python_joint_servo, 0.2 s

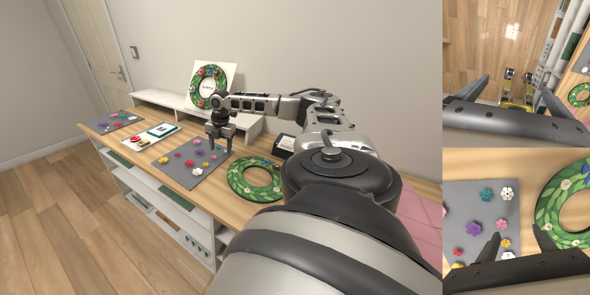R joints 72 85 -75 92 88 -87 90, 382 -500 74, 0 0 -100, -99 -13 0, 66. L joints 150 22 -120 84 -36 97 -130, 389 106 395, 0 0 -100, 0 -100 0, 110. Torso joints 377. Base. Head -56 35. Camera 89 -73 447, 46 -68 -57, -83 -56 0
right.servo_j([1.249, 1.482, -1.315, 1.612, 1.543, -1.512, 1.566])
right.gripper.move(0.066)
left.servo_j([2.624, 0.380, -2.087, 1.462, -0.636, 1.694, -2.264])
left.gripper.move(0.110)
torso.move(0.377)
base.move(0.000, 0.000, 0.000)
head.move(-0.977, 0.612)

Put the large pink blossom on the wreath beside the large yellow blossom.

right.servo_j([1.334, 1.368, -1.380, 1.514, 1.532, -1.523, 1.607])
left.servo_j([2.625, 0.381, -2.086, 1.463, -0.636, 1.694, -2.264])
head.move(-0.976, 0.612)
